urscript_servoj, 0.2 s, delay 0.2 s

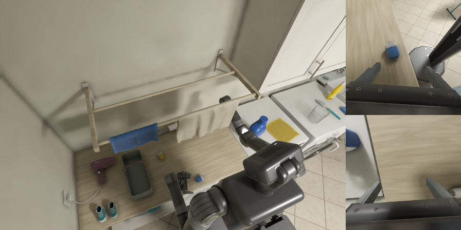R joints 48 11 68 13 -115 8, 641 -235 198, 0 0 -100, 0 100 0, 110. L joints -8 9 113 51 -107 82, 311 154 65, -13 -63 -76, -94 33 -11, 110. Torso joints 915. Camera -26 418 1360, 57 -23 -79, -37 -93 0
servoj([0.8433, 0.1937, 1.1803, 0.2318, -2.0017, 0.1410]) # right
rq_move(0) # right
servoj([-0.1395, 0.1617, 1.9670, 0.8988, -1.8731, 1.4340]) # left
rq_move(0) # left
set_torso([0.915])

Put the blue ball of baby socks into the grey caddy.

servoj([-0.1411, 0.0014, 2.0160, 0.7424, -1.8782, 1.6296]) # left
